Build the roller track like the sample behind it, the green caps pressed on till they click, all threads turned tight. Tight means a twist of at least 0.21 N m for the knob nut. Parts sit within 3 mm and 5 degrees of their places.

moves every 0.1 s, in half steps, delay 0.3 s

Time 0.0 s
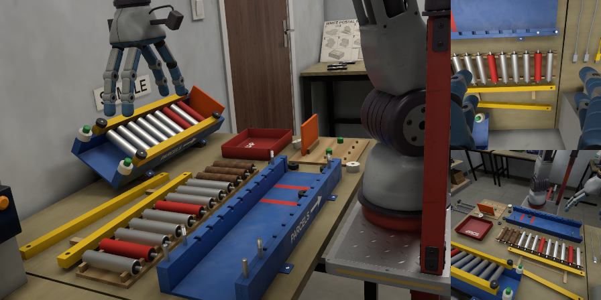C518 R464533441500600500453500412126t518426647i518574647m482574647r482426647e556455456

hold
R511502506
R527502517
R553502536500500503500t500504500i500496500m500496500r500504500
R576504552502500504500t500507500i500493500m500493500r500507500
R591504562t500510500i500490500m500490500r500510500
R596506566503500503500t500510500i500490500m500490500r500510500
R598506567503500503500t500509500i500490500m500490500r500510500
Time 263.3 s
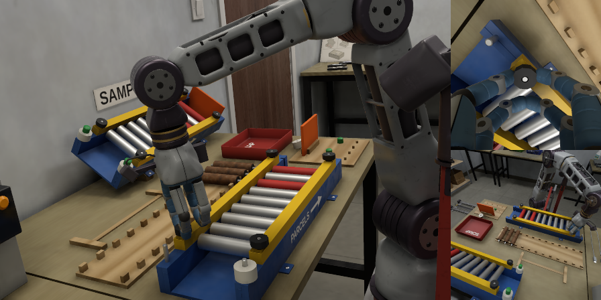C518 R477587426509600502476500597021t517481646i518518645m482505641r482495641e561507450

R499498491500572500500t502526487i499465481
R499498496500546500500i498465481
R499498498i498465481
Ri498465481
Ri498465481
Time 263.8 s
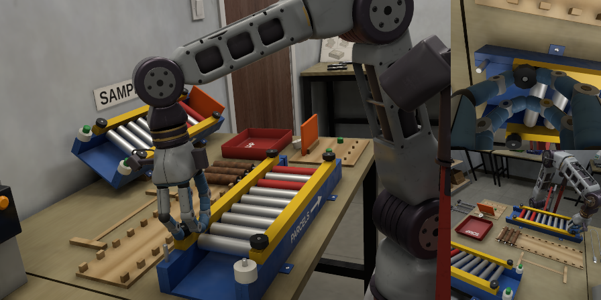C518 R477587423509600497539499592021t516481646i518518645m482505641r482495641e561507450

Rt502519492i498474489m500485492r500515492
Rt501506498i499492498m500495498r500505498
Rt500499500i500500501m500501500r500499500
Ri500501500
Rt500500499
Rt500500499i500500499m500500499r500500499
Rt500498500i500502499m500502500r500498500
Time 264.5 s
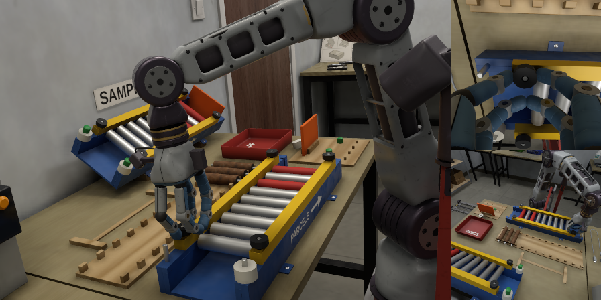C518 R477587423509600496542500591026t516478646i518520647m482507642r482493642e561507450

Rt501494500i500506499m500511502r500489502
Rt502493500i500507500m500515504r500485504
Rt502496501i500504501m500514504r500486504
R500496500t501500501m500510503r500490503
R501482502t500503501
R505468511500498500500t500502500m500503501r500497501
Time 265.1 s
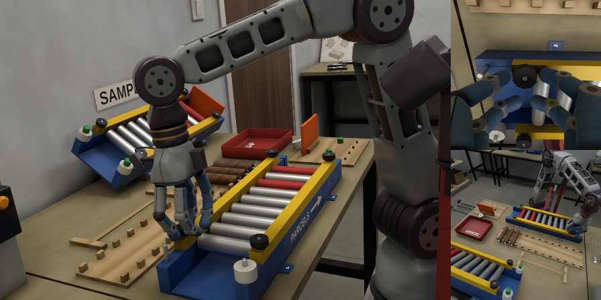C518 R477587423509600496542500591038t518472646i518526646m482518644r482482644e561507450

R519462535500490500500
R532462563500482500500t500503499i500498500m500499500r500501500
R544468584501474502500t500506500i500495500m500495500r500505500
R549478595501470502500t500505500
R553482600501470502500t500505500i500495500m500495500r500505500
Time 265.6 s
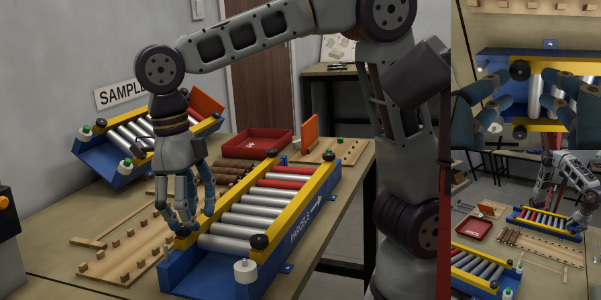C518 R479581428509600496538500592037t518474647i518527647m482525646r482475646e567506453

R551486601501470502500t500504500i500495500m500496500r500504500
R551488601501470502500t500501500i500498500m500498500r500502500
R551490601501470502500t500507498i500489497m500489497r500511497
R552492602501470502500t500501500i500499500m500499500r500501500
R552494602501468502500t500504499i500494499m500495499r500505499
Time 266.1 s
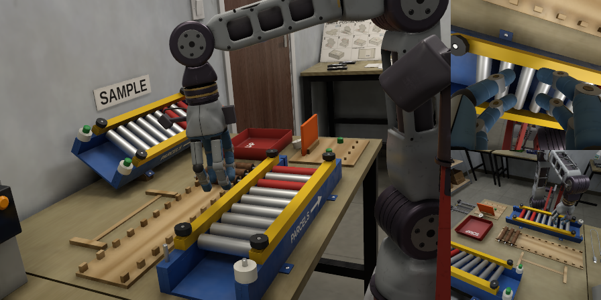C518 R492575452507600498514501599022t518481647i518520647m482519646r482481646e583505457

R553494600501468502500t500498501i500503501m500504501r500496501
R553494600501470502500i500502501m500503501r500497501
R551496601501470502500
R551498601501468502500
R552496602501468502500
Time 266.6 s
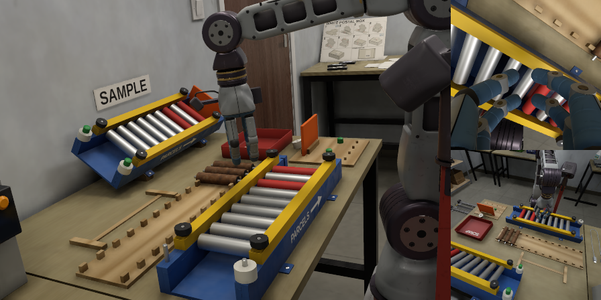C518 R505573478506600499487501599015t518484646i518515646m482515646r482485646e594505454

R552496602501470502500
R550498603501470502500
R550500603501470502500
R550500603501468502500
R552500602501468502500
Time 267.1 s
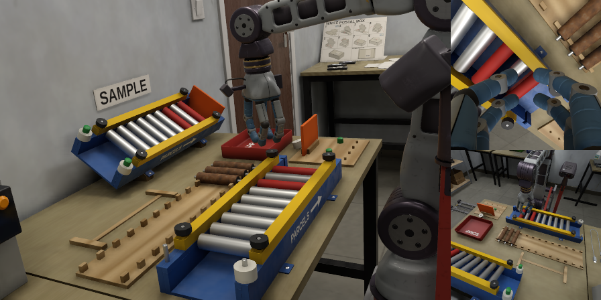C518 R519572504503600500461501592018t518483646i518517647m482517646r482483646e594505450

R552500602500470500500
R550502603500470500500
R550504603500468500500
R550504603501468502500
R550506603501470502500
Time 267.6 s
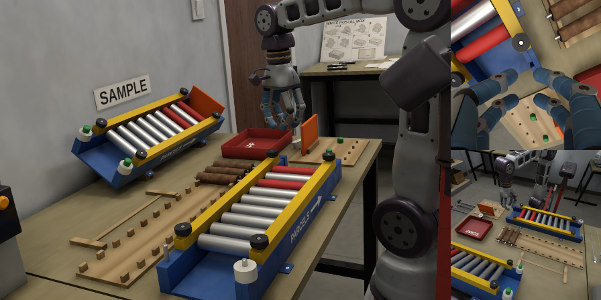C518 R533572530501600499438501578018t518483646i518517647m482517646r482483646e587505455

R549506602500470500500
R549508597500470500500
R546510590500472500500
R536512568500480500500
R523512545502488499500
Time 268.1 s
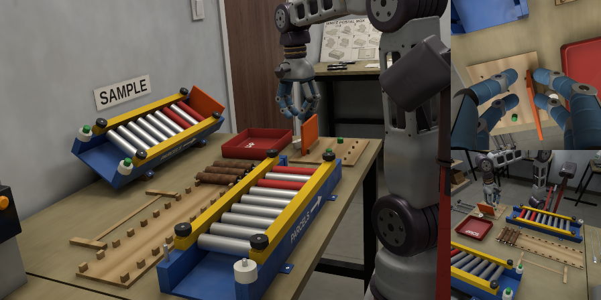C518 R546574556500600498419501558018t518483646i518517647m482517646r482483646e580505470

R509506520502494499500
R503502508
hold
hold
R498518497
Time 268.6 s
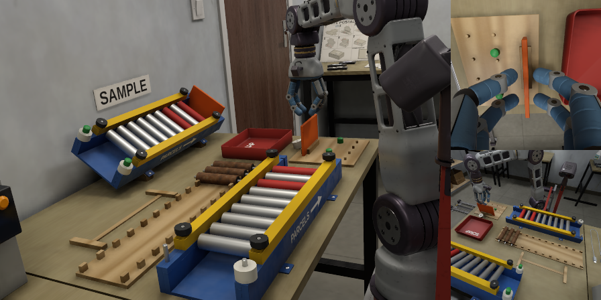C518 R552576568500600498412501547018t518483646i518517647m482517646r482483646e579507479

R498534497
R499544498
R500542500
R500536500
R500526500
